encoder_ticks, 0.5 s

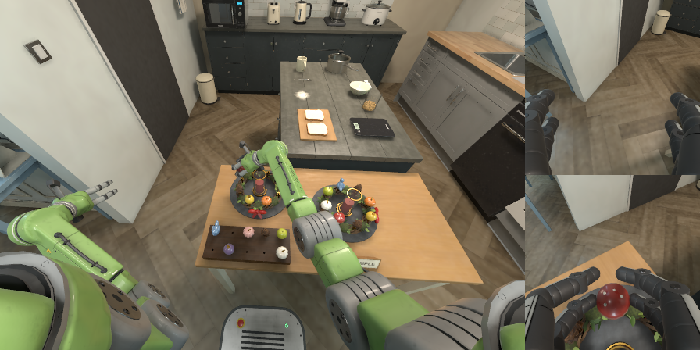R joints -20 25 36 35 52 -74 64, 682 140 959, 35 61 -71, 87 -50 0, 17, tips 18 -21 145, 18 12 143, -18 26 146, -18 -26 146. L joints 60 -1 30 92 51 -86 88, 455 640 1029, 71 41 -57, 50 -87 0, 126, tips 18 74 147, 18 -74 147, -18 -74 147, -18 74 147. Torso joints 758. Base. Head 3 50. Camera 110 6 1600, 63 3 -77, 5 -100 0
1825,2334,2458,2446,2636,1208,2777,17,18,-21,145,18,12,143,-18,26,146,-18,-26,146,2733,2039,2389,3098,2624,1073,3049,126,18,74,147,18,-74,147,-18,-74,147,-18,74,147,758,0,0,2048,2080,2622

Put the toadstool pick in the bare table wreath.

1825,2341,2439,2438,2634,1228,2760,16,18,-21,144,18,11,142,-18,12,143,-18,-12,143,2733,2039,2389,3099,2624,1073,3049,126,18,74,147,18,-74,147,-18,-74,147,-18,74,147,758,0,0,2048,2080,2622
